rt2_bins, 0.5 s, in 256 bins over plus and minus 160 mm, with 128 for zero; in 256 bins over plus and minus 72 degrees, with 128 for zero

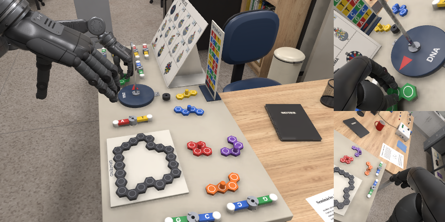R 436 -25 384, 0 0 -100, 100 0 0, 96, tips 15 -12 123, 21 106 124, 4 106 125, -13 107 122, -28 104 102. L 489 571 41, 0 0 -100, -94 34 0, 6, tips 16 -35 125, 24 -55 125, 6 -58 126, -10 -40 62, -21 -40 57. Base. Camera 537 -414 647, 10 76 -64, 99 -13 0

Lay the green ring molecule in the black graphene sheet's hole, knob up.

0 128 128 128 128 128 128 0 128 128 128 128 128 128 128 128 128 128 128 128 128 128 128 128 128 157 128 128 128 255 128 129 128 128 128 128 128 127 129 128 128 129 128 128 129 128 128 128
